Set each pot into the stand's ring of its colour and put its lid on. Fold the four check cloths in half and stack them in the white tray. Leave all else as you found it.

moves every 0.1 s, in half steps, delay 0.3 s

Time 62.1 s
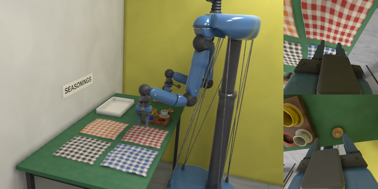C518 R563674754500600499529501596075e641632757 L511671628500600500596500471040e586632651

R520502592
R518502590
R518502590504500501503
R520502590
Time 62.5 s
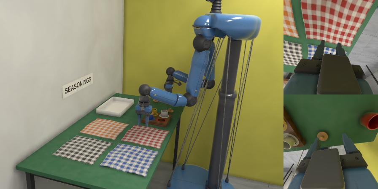C518 R567675774500600498529502596075e642632753 L511671628500600500596500471040e586632651

R520502592
R518508590
R518514582
R512522552
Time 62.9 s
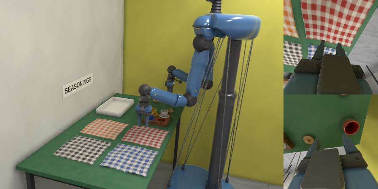C518 R572675796500600499529501596075e635633752 L511671628500600500596500471040e586632651

R505526523
R499516506
hold
R500500500500500500500
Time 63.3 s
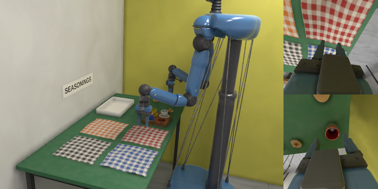C518 R575678810500600499529501596078e631633755 L511671628500600500596500471040e586632651

hold
hold
R500508500
R500518500
